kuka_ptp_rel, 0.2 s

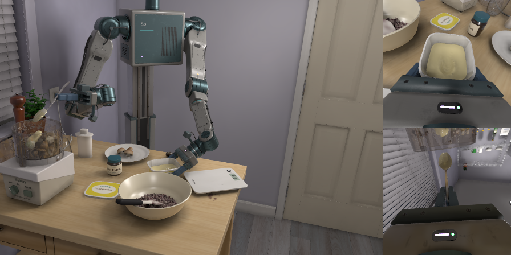R joints 4 25 114 -66 -76 -113, 527 -550 336, 38 -91 15, 92 39 3, 9. L joints 46 -19 23 48 -69 80, 665 -185 38, -8 -85 -53, -100 10 0, 98. Torso joints 937. Camera 1822 -745 691, -82 47 -34, 48 88 5

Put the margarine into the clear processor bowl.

R: PTP_REL {A1 0.81, A2 -2.18, A3 -2.20, A4 -5.80, A5 -0.58, A6 8.01}
R: GRIP(0.0)
L: PTP_REL {A1 0.06, A2 0.02, A3 -0.11, A4 0.06, A5 0.02, A6 -0.05}
L: GRIP(94.9)
